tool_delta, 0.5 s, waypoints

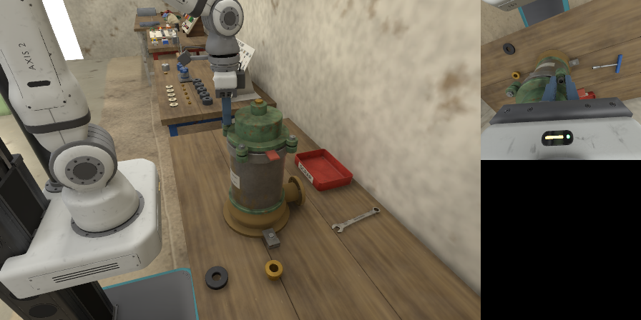R -39 285 591, 0 100 0, -8 0 100, 17. Base. Camera 582, -1 58 82, 100 2 0

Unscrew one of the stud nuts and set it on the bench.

R500500500500500518505
